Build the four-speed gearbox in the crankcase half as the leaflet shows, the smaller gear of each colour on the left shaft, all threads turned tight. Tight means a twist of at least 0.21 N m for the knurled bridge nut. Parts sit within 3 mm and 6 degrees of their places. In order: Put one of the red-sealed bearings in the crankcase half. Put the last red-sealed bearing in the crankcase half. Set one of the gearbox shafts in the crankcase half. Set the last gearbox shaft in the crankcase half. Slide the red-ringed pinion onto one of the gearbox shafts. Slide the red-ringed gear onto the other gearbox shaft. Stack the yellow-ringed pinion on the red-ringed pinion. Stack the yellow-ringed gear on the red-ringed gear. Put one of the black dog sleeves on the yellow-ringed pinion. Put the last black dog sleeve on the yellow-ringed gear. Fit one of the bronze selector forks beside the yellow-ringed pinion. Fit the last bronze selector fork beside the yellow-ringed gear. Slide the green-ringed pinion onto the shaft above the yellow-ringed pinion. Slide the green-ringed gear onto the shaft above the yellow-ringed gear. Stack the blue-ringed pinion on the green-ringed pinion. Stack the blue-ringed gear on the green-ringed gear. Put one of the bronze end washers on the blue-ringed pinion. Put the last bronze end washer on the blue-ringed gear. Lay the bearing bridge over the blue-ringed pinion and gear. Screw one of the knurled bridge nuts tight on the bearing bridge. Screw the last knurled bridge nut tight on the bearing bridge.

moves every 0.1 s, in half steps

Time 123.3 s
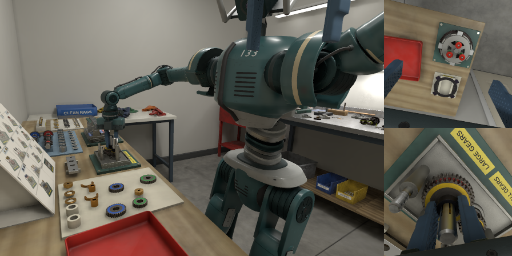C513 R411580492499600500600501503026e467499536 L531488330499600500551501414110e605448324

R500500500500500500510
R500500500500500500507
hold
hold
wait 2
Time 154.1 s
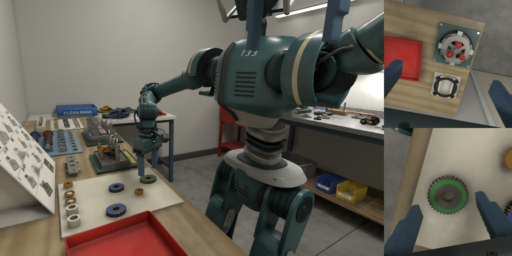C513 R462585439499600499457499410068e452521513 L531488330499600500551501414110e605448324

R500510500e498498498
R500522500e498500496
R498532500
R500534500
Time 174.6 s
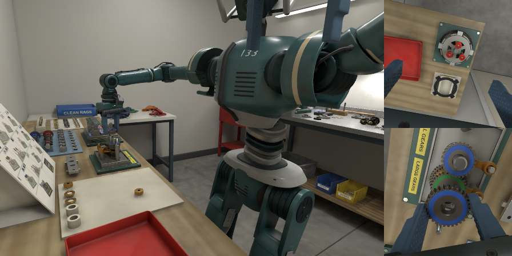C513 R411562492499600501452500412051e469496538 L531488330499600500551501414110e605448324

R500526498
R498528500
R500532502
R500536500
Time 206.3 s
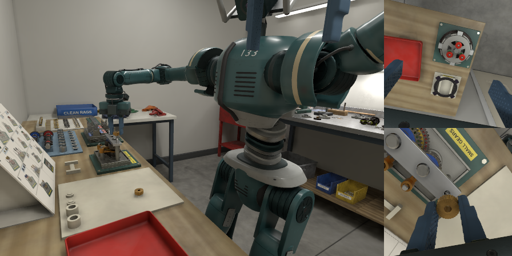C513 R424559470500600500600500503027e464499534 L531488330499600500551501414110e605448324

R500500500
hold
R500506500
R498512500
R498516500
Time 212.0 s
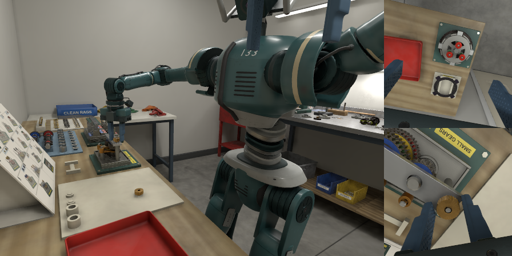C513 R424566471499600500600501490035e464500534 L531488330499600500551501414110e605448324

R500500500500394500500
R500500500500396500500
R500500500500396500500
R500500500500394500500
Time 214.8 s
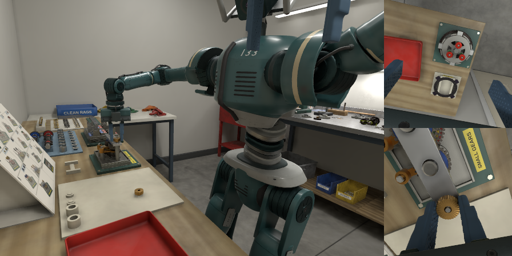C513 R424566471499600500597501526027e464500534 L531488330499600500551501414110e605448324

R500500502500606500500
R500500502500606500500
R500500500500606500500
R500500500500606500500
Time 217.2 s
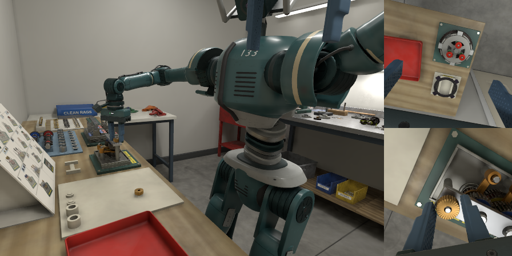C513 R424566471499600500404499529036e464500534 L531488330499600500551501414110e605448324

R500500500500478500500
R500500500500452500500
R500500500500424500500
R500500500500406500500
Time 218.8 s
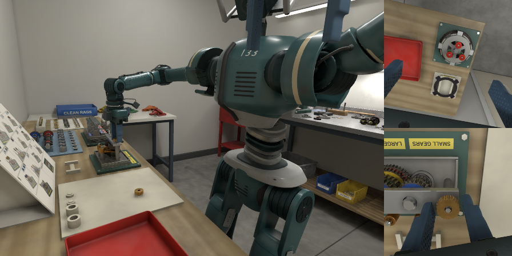C513 R423566471499600500577500436035e464500534 L531488330499600500551501414110e605448324

R500500500500394500500
R500500500500394500500
R500500500500394502500
R500500500500394502500
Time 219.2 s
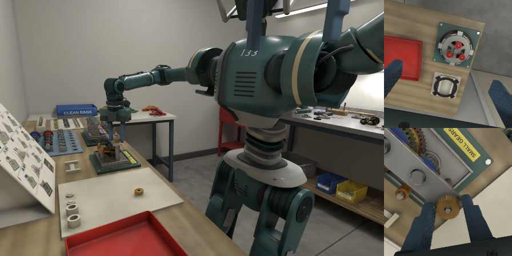C513 R424566471499600500600501509035e464500534 L531488330499600500551501414110e605448324

R500500500502394500500
R500500500502394500500
R500500500500394500500
R500500500500394500500
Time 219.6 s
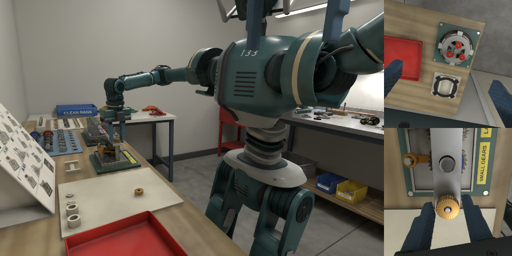C513 R424566471499600500565501576035e464500534 L531488330499600500551501414110e605448324

R500500500500394500500
R500500500500394500500
R500500500500394500500
R500500500500394500500
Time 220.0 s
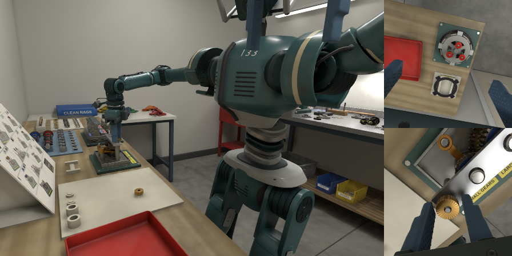C513 R424566471499600500493500600035e464500534 L531488330499600500551501414110e605448324

R500500500500394500500
R500500500500396500500e498494502
R500500500500414500500
R500500500500436500465
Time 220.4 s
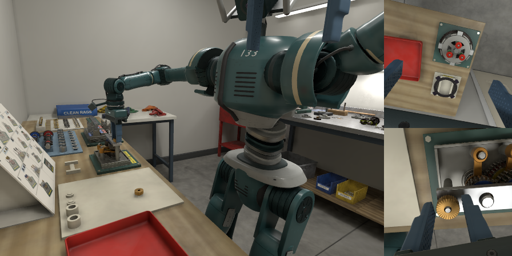C513 R423566471499600500432499573035e464500534 L531488330499600500551501414110e605448324

R500502500500466500500
R500500500500492500500
R500500500500522500500
R500500500500548500500
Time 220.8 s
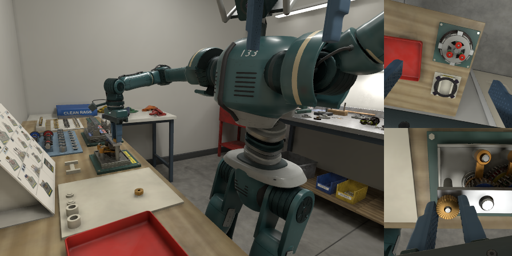C513 R424566471499600500433499574027e464500534 L531488330499600500551501414110e605448324

R500500500500576500500
R500500500500596500500
R500500500500604500500
R500500500500606500500
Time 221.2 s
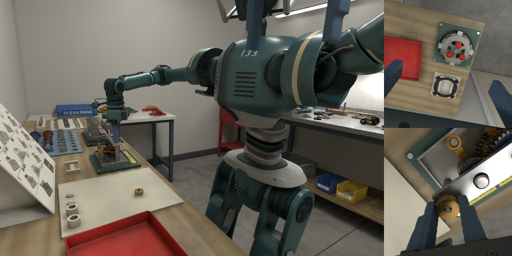C513 R424566471499600500495500600027e464500534 L531488330499600500551501414110e605448324

R500500500500606500500
R500500500500606500500
R500500500500606500500
R500500500500606500500
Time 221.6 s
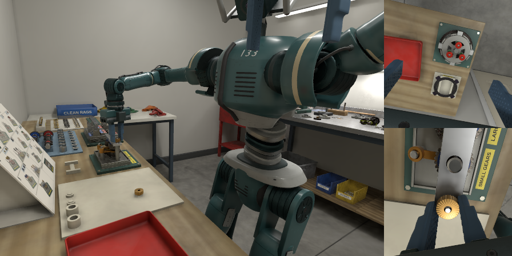C513 R424566471499600500567501575027e464500534 L531488330499600500551501414110e605448324

R500500502500606500500
R500500502500606500500
R500500502500606500500
R500500502500606500500
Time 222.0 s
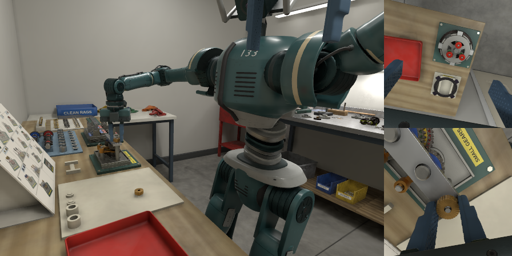C513 R424566470499600500600501506027e464500534 L531488330499600500551501414110e605448324

R500500502500606500500e498492502
R500500502500606500500
R500500502500606500500
R500500502500606500500
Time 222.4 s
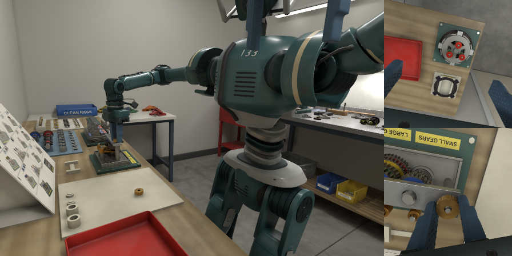C513 R423566471499600500576501435027e464500534 L531488330499600500551501414110e605448324

R500500502500606500500
R500500502500606500500
R500500502500606500500
R500500500500606500500
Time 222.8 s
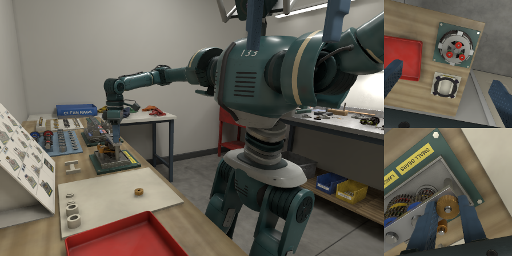C513 R423566471499600500508500400027e464500534 L531488330499600500551501414110e605448324

R500500500500606500500
R500500500500606500500
R500500500500606500500
R500500500500606500500
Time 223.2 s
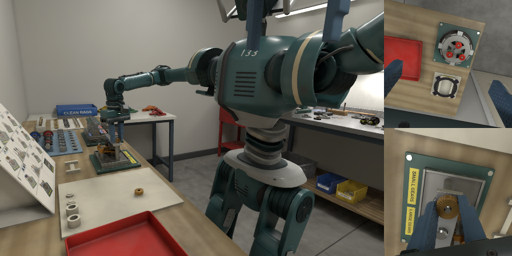C513 R423566471499600500436500423027e464500534 L531488330499600500551501414110e605448324

R500500500500606500500
R500500500500606500500
R500500500500606500500
R500500500500604500500
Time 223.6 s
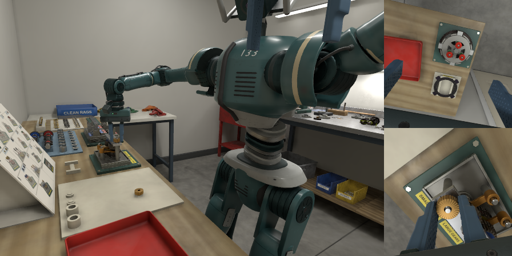C513 R423566471499600500400499490027e464501534 L531488330499600500551501414110e605448324

R500500500500588500500
R500500500500564500500
R500500500500536500500
hold
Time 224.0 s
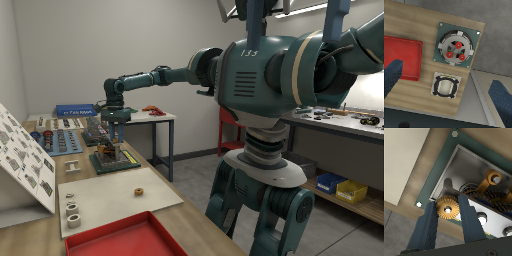C513 R424566471499600500405499530027e464501534 L531488330499600500551501414110e605448324

hold
hold
R500500500500500500510
R500500500500496500508
R500500500500478500500
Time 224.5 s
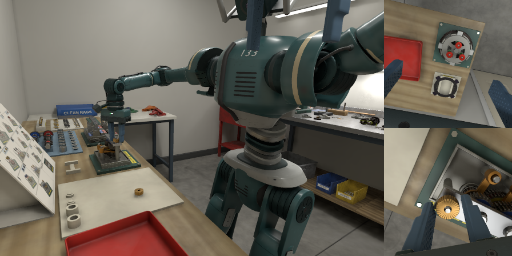C513 R424566471499600500404499529035e464501534 L531488330499600500551501414110e605448324

R500500500500452500500
R500500500500424500500e498492502
R500500500500406500500
R500498500500396500500
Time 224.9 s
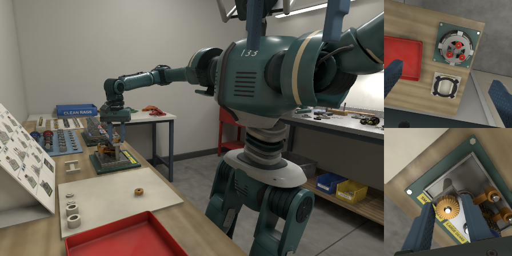C513 R423566471499600500402499479035e464500534 L531488330499600500551501414110e605448324

R500502500500394500500
R500500500500394500500
R500500500500394500500
R500500500500394500500
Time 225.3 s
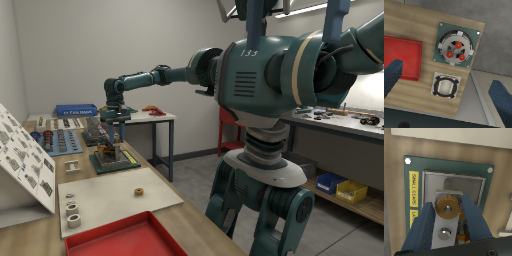C513 R424566471499600500445499416035e464500534 L531488330499600500551501414110e605448324

R500500500500394500500
R500500500500394500500
R500500500500394500500
R500500500500394500500
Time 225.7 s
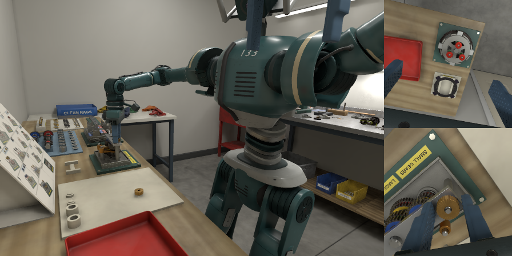C513 R424566471499600500520500402035e464500534 L531488330499600500551501414110e605448324

R500500500500394500500
R500500500502394500500
R500500500502394500500
R500500500500394500500
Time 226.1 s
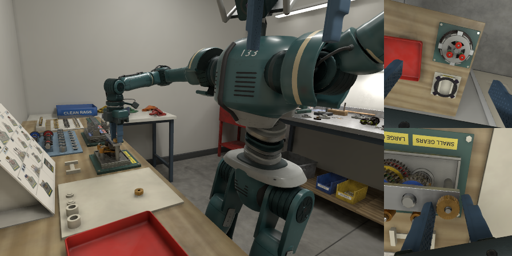C513 R424566471499600500583501444035e464500533 L531488330499600500551501414110e605448324

R500500500500394500500
R500500500500394500500
R500500500500394500500
R500500500500394500500e498492502
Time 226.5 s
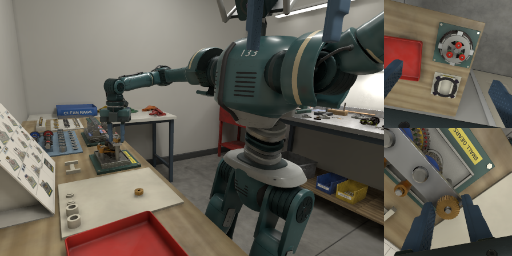C513 R424566471499600500598501518035e464501534 L531488330499600500551501414110e605448324

R500500500500394500500
R500500500500394500500
R500502500500394500500
R500500500500394500500
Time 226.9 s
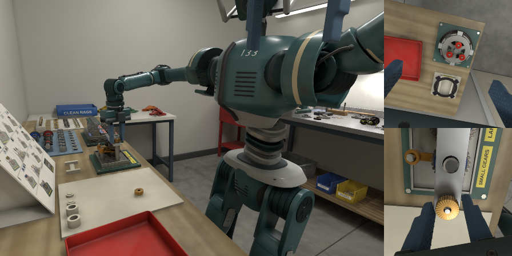C513 R424567471499600500557500582035e464500534 L531488330499600500551501414110e605448324

R500498500500394500500
R500500500500392500500
R500500500500392500500
R500500500500394500500
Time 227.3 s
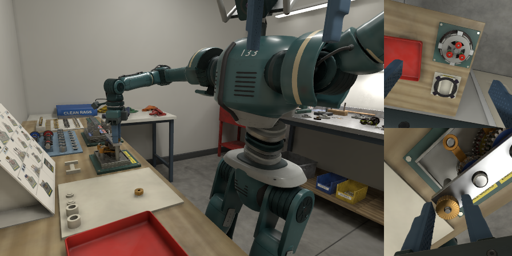C513 R423566471499600500482500598035e464500533 L531488330499600500551501414110e605448324

R500500500500398500500
R500500500500414500500
R500500500500436500465
R500500500500466500500
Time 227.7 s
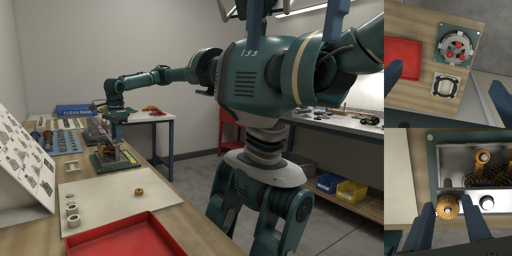C513 R423566471499600500428499569030e464500533 L531488330499600500551501414110e605448324

R500500500500492500500
R500500500500522500500
R500500500500548500500
R500500500500576500500
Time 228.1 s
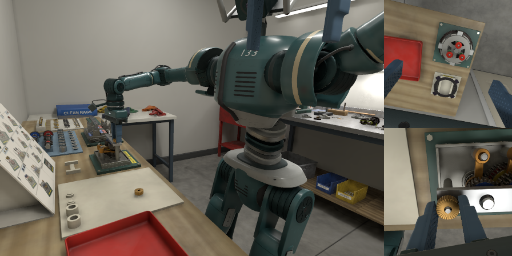C513 R424566471499600500437499577027e464500533 L531488330499600500551501414110e605448324

R500500500500596500500
R500500500500604500500
R500500500500606500500
R500500500500606500500
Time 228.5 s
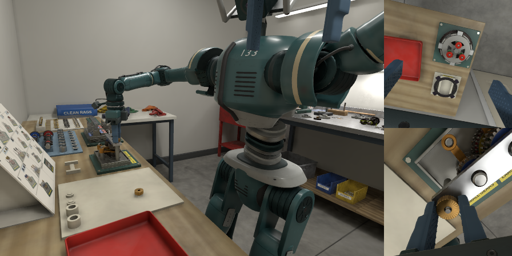C513 R424566471499600500505500600027e464500533 L531488330499600500551501414110e605448324

R500500500500606500500
R500500500500606500500e498492502
R500500500500606500500
R500500500500606500500
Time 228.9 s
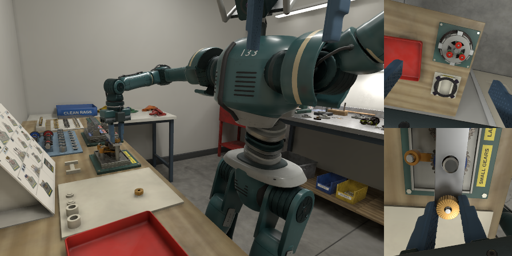C513 R424566471499600500573500568027e464499533 L531488330499600500551501414110e605448324

R500500500500606500500
R500500500500606500500
R500500500500606500500
R500500500500606500500
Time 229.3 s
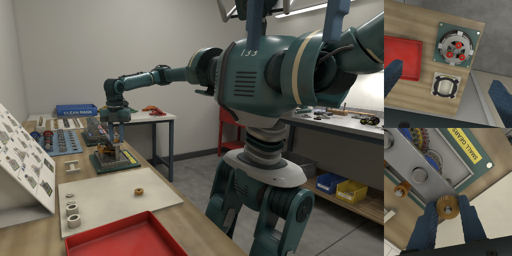C513 R423566471499600500600501497027e464500534 L531488330499600500551501414110e605448324

R500500500500606500500
R500500500500606500500
R500500500500606500500
R500500500500606500500
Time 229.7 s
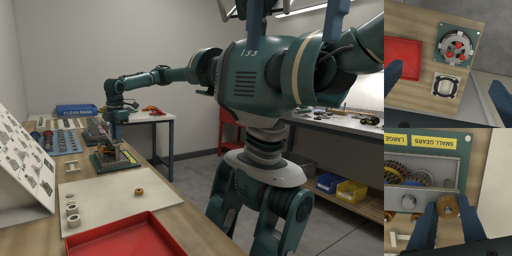C513 R423567471499600500569500428027e464500534 L531488330499600500551501414110e605448324

R500500500500606500500
R500500500500606500500
R500500500500606500500
R500500500500606500500
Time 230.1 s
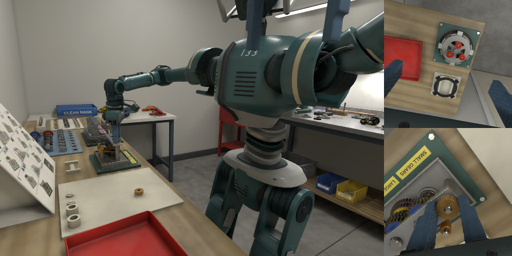C513 R423567471499600500499500400027e464500534 L531488330499600500551501414110e605448324

R500500500500606500500
R500500500500606500500
R500500500500606500500
R500500500500606500500
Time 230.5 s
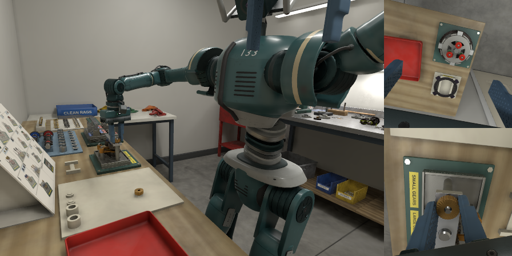C513 R423567471499600500429499430027e464501534 L531488330499600500551501414110e605448324

R500500500500606500500e498494502
R500500500500606500500
R500500500500604500500
R500500500500588500500
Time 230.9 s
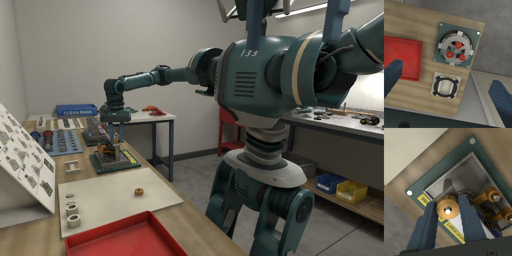C513 R423567471499600500400499499027e464500533 L531488330499600500551501414110e605448324

R500500500500564500500
R500500500500536500500
hold
hold
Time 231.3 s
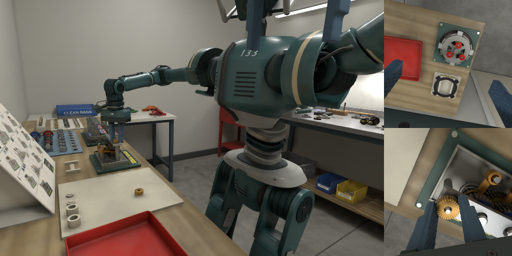C513 R424567471499600500405499530027e464500533 L531488330499600500551501414110e605448324

hold
R500500500500500500510
R500500500500496500508
R500500500500478500500
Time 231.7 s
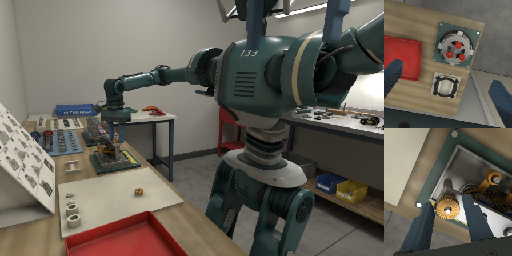C513 R423567471499600500404499529037e464500533 L531488330499600500551501414110e605448324

R500500500500452500500
R500500500500424500500
R500500500500406500500
R500500500500396500500
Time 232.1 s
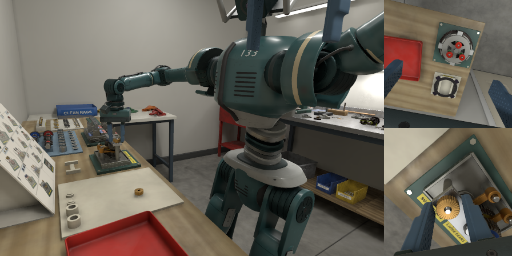C513 R424567471499600500402499479035e464500534 L531488330499600500551501414110e605448324

R500500500500394500500
R500500500500394500500
R500500500500394500500
R500500500500394500500
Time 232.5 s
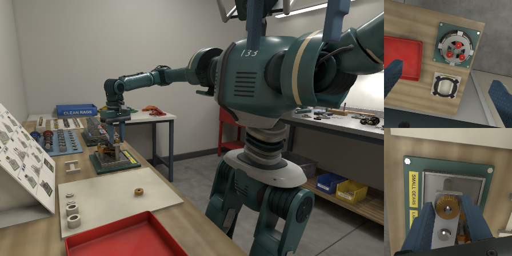C513 R423567471499600500445499416035e464500534 L531488330499600500551501414110e605448324

R500500500500394500500
R500500500500394500500
R500500500500394500500
R500500502500394500500
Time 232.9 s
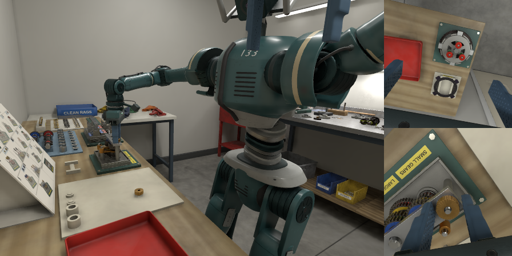C513 R424567471499600500520500402035e464501534 L531488330499600500551501414110e605448324

R500500502500394500500e498492502
R500500500500394500500
R498498498500394502500
R500502500502394500500
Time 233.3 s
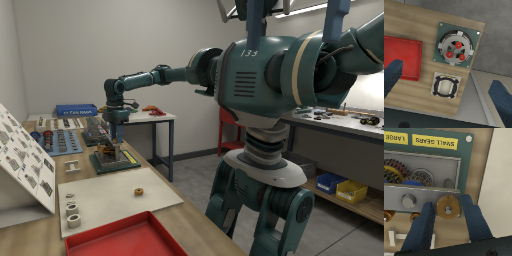C513 R423567471499600500583501444035e464500534 L531488330499600500551501414110e605448324

R500500500502394500500
R500500500500394500500
R500500500500394500500
R500500500500394500500
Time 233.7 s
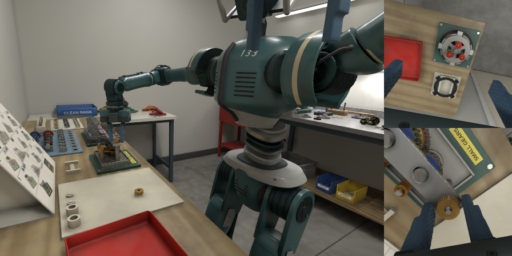C513 R423567471499600500598501519035e464500534 L531488330499600500551501414110e605448324

R500500500500394500500
R500500500500394500500
R500500500500394500500
R500500500500392500500
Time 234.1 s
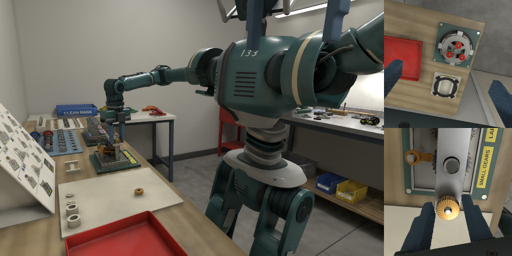C513 R423567471499600500557501582035e464500534 L531488330499600500551501414110e605448324

R500500500500392500500
R500500500500394500500
R500500500500394500500
R500500500500394500500
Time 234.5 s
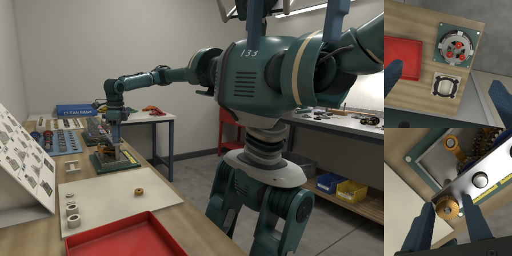C513 R423567471499600500482500598035e464500534 L531488330499600500551501414110e605448324

R500500500500398500500
R500500500500414500500
R500500500500436500465e498492502
R500500500500464500500
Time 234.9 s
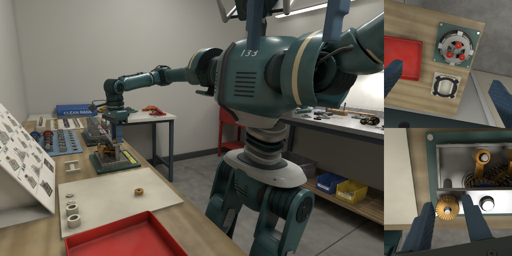C513 R424567471499600500428499569031e464500533 L531488330499600500551501414110e605448324

R500498500500492502500
R500500500500524502500
R500500500500550500500
R500500500500576500500
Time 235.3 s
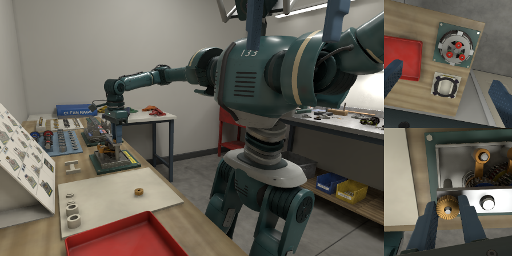C513 R424567471499600500437499577027e464500533 L531488330499600500551501414110e605448324

R500500500500594500500
R500500500500604500500
R500500500500606500500
R500500500500606500500
